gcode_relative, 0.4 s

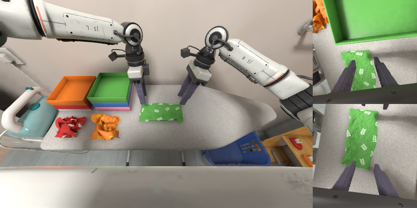R 455 -123 947, -20 27 -94, 98 0 -21, 50. L 458 63 947, -21 -7 -98, 98 0 -21, 51. Base. Head 0 55. Camera 142 0 1342, 57 0 -82, 0 -100 0

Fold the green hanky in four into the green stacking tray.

T1 G91 G1 X-34.0 Y-1.9 Z-5.7 A3.1 B-8.6 C-0.8 S16.5
T2 G91 G1 X-31.7 Y-36.5 Z-7.5 A-7.9 B-8.5 C1.4 S16.9
